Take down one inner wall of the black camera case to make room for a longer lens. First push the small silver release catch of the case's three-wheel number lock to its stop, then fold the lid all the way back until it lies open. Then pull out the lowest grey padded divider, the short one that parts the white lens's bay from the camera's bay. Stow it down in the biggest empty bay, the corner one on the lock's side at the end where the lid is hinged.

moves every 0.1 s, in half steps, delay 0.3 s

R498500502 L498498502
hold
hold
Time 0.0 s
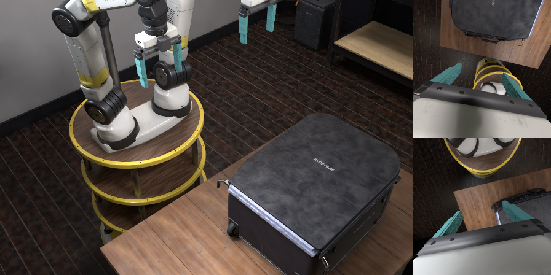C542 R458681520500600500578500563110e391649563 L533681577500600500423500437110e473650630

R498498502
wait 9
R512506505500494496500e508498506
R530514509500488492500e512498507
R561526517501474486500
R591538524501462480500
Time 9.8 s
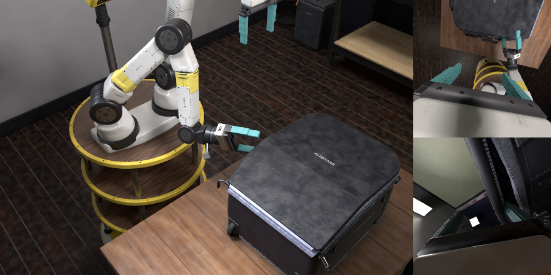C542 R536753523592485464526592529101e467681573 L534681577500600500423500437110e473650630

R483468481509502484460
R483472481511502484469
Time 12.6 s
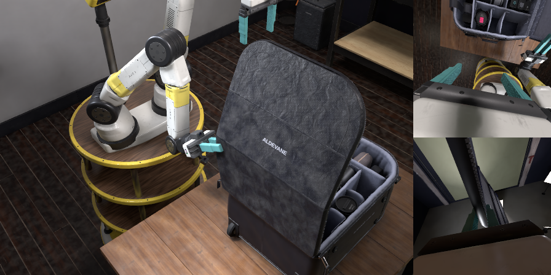C542 R501727492556449435574495567022e459676555 L534681577500600500423500437110e473650630

R462526462525500475500e509512486
R464530464525500475500e510514490
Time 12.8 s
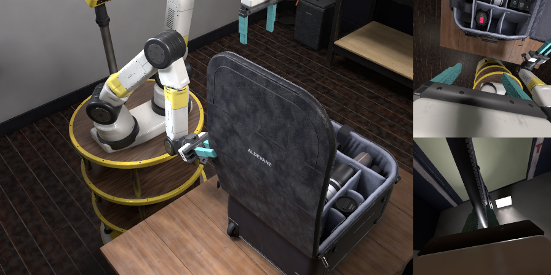C542 R496728487550450430573481566022e458676552 L533681577500600500423500437110e473650630

R466532466523498475500e512514493
R469534471523498477500e514516497
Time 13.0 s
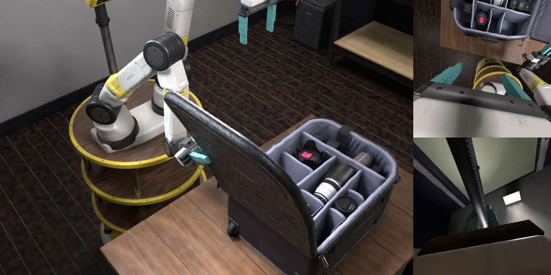C542 R492729484546451426571470564022e458676551 L533681577500600500423500437110e473650630

R473536473523498477500e516516497
R475540473523498477500e516518497
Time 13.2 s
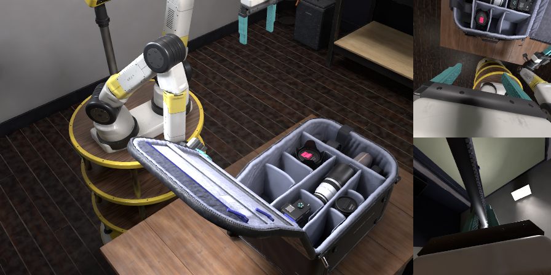C542 R486733478540455420566453559022e459678549 L533681577500600500423500437110e473650630

R477542475523498477500e516518497
R479544477523498477500e509516486
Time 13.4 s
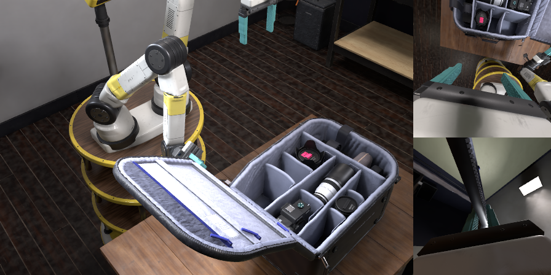C542 R482737475535459416560442554022e460679549 L533681577500600500423500437110e473650630

R483546481523498477500
R485548483523498477500
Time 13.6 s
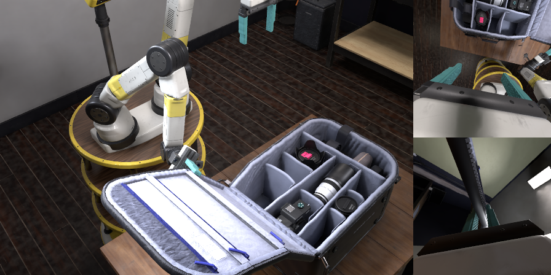C542 R479740472532462413555433550022e461680548 L533681577500600500423500437110e473650630

R487550485523498477500
R489552487523498475500
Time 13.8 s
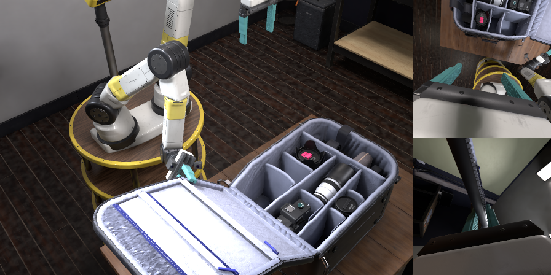C542 R475747468528469409546421541022e461682545 L533681577500600500423500437110e473650630

R492552490521498477500
R496552492521498477500
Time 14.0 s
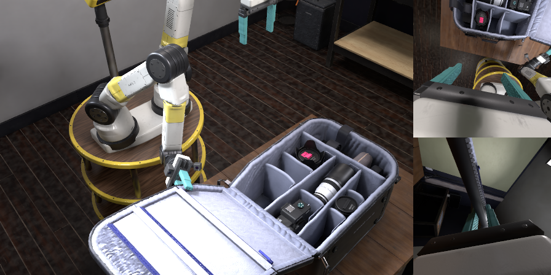C542 R473753466525474407538414534022e460683541 L533681577500600500423500437110e473650630

R498554496521498477500
R502554498521498475500
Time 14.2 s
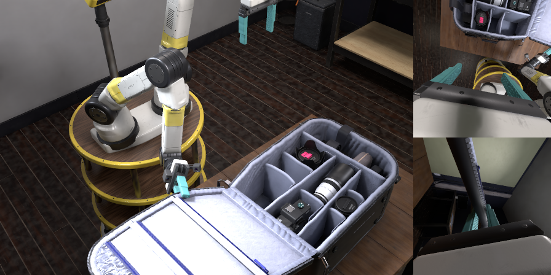C542 R471759464522481404528407525022e459684538 L533681577500600500423500437110e473650630

R504554500521498475500
R508552502521498475500
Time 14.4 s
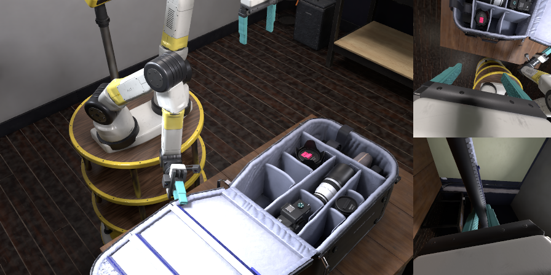C542 R470764463521486403521404519022e459685536 L533681577500600500423500437110e473650630

R510552504521498475500
R514552507521498475500
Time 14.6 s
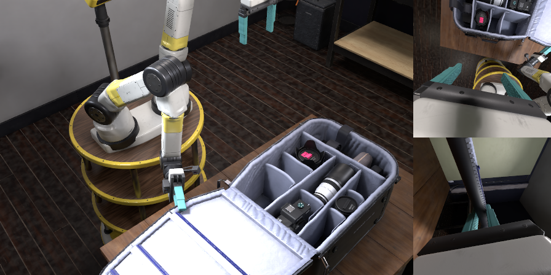C542 R469772463520495402508401507022e458688531 L533681577500600500423500437110e473650630

R516552511521498475500
R517550513521498475500
